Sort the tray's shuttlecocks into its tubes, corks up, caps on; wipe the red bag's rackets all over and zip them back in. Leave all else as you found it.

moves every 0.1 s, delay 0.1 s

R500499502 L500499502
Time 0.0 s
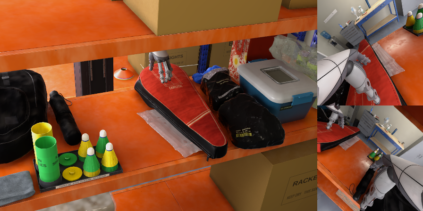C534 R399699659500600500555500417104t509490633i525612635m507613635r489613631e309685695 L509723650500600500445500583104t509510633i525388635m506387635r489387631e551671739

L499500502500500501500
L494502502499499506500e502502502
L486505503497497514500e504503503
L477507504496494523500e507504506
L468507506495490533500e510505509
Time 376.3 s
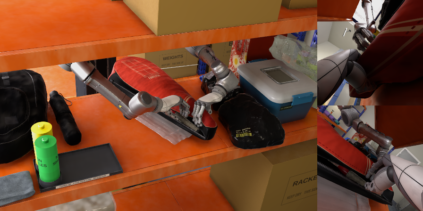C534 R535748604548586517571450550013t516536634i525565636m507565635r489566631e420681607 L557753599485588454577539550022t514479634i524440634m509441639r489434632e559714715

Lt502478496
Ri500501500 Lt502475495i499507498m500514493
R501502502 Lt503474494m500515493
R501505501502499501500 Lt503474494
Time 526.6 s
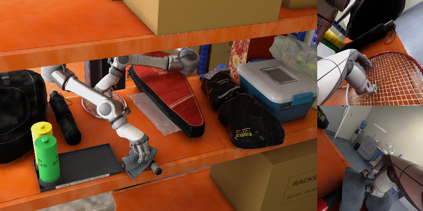C534 R497756543525594478573467440010t515527634i525552635m507554637r489552631e397704624 L447762645499600499570501572055t513484634i525413635m506412635r489409631e548726693

R494500517t507549477
R499500507502499501500t507550477
R500500502t507550477
Rt507550477
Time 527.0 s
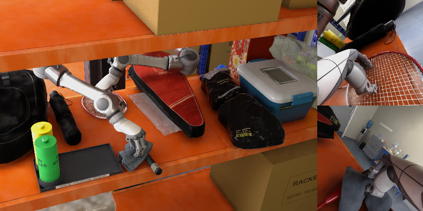C534 R494757551522596483577472443009t515527634i525551635m507554637r489551630e391701624 L447762645499600499570501572055t513484634i525413635m506412635r489409631e548726693

Rt507550477
Rt507550477
R502498502t507550477
R510492502500498500500t507550477
R520487502499496499500t507550477
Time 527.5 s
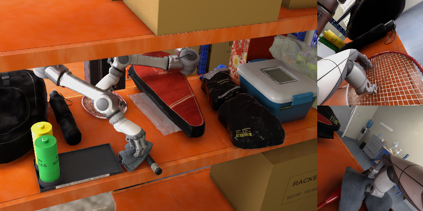C534 R494756551522596484578472443009t515527634i525551635m507554637r489551630e391701624 L447762645499600499570501572055t513484634i525413635m506412635r489409631e548726693

R528488499498499497500t507550477
R531495495498502496500t507550477
R530501490497504496500t507549477
R527505486497505496500t507549477
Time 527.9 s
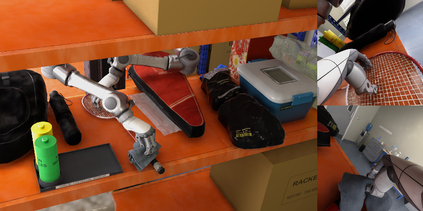C534 R505752549526595482577468444009t515527634i525552635m507554637r489551630e400701623 L447762645499600499570501572057t513486634i524412635m506413635r489409631e548727693

R521509483497505496500t507549477
R516511480496505496500t507549477
R513511475497505496500t507549477
R512512470498505497500t507549477
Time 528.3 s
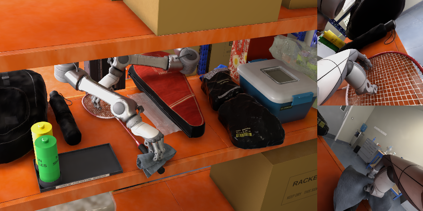C534 R513753541529592476571462441009t515528634i525552635m507555637r489552631e412706624 L447762645500600499570501572057t513486634i524412635m506412635r489409631e548726693

R510512471498504498500t507549477
R506511478498503498500t507548478e542497511
R497511494499502499500t507548478
R488512511500501501500t507548478
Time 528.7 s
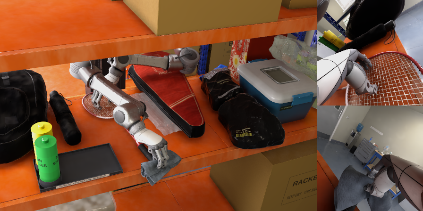C534 R516753531531591473568459439009t515528634i525552635m507555637r489552631e429703626 L447762646500600499570501571058t513486634i525411635m506412635r489409631e548726693

R481512522501499502500t506548478
R479511526502498502500t506548478
R485510520t507548478
R492509510502500501500t507548477
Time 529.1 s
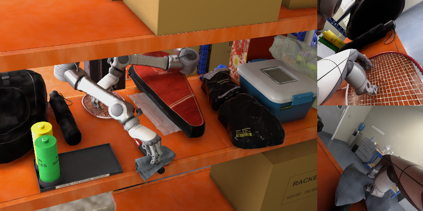C534 R509754539529592474570462440009t515529634i525553635m507555637r489552631e413704624 L447762645500600499570501572059t512487634i525411635m506413635r489409631e548726693

R501509494501502500500t507548477
R507509480499503499500t507548477
R510509472498504498500t507548477
R510508472498505498500t507548477
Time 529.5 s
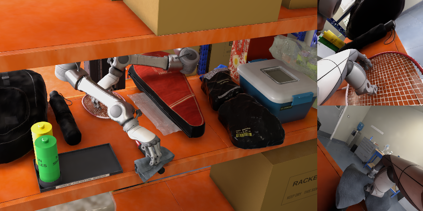C534 R510754535530592474568460439009t515528634i525552635m507555637r489552631e414704624 L447762645500600499570501571059t512487634i525411635m506412635r489409631e548726693

R506506483t507548477
R500504498t507549477
R491505513501500502500t507549477
R484505523502499502500t507548477
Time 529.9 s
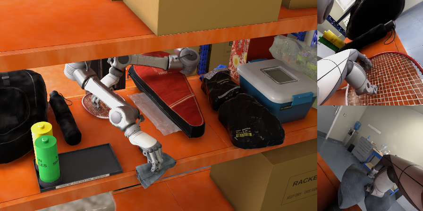C534 R510755529530591472566459437009t515528634i525552635m507555637r489552631e424703625 L447762645499600499570501571059t512487634i525411635m506413635r489409631e548726692

R482504527502499502500t507548477
R484503523502499502500t507549477
R493502509501500501500t507549477
R502502492500502500500t507549477
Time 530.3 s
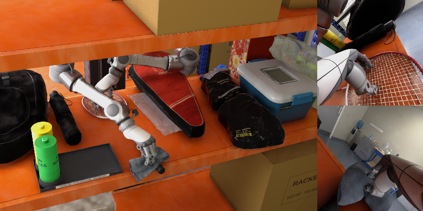C534 R504756538528593474568462437009t515528634i525552635m507555637r489552631e407706624 L447762645499600499570501572059t512487634i525412635m506413635r489409631e548726693

R508502479499503499500t507549477
R510501473498504498500t507549477
R508500475498505498500t507549477
R505499482498504498500t507549477
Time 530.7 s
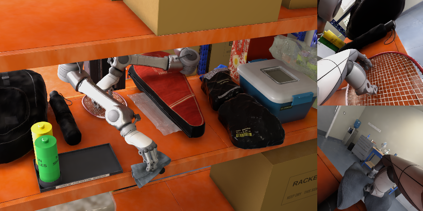C534 R507756529529592472565460435009t515528634i525552635m507555637r489552631e416705624 L447762645499600499570501572059t512487634i525412635m506413635r489409631e548726693

R497498499499502500500t507549477e503497500
R488500516501500502500t507548477
R482500525502499502500t507548477
R482500528502498502500t507549477
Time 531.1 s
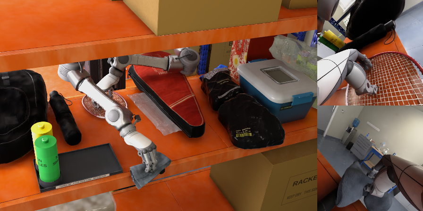C534 R505756530527592472564461434009t515528634i525552635m507555637r489552631e417704624 L447762645499600499570501572059t512487634i525411635m506412635r489409631e548727692

R485499525502498502500t507549477
R489495518502499502500t507549477
R494484510t507549477
R499471504t507549477
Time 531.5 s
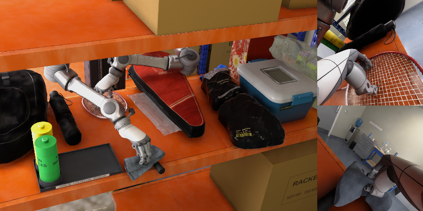C534 R499755539526593474567464435009t515528634i525552635m507555637r489552631e402705623 L447762645499600499570501572059t512487634i525412635m506413635r489409631e548727693

R500468502501500500500t507549477
R500473502t507549477e501477497
R500485501t507549477
R500493501t507549477
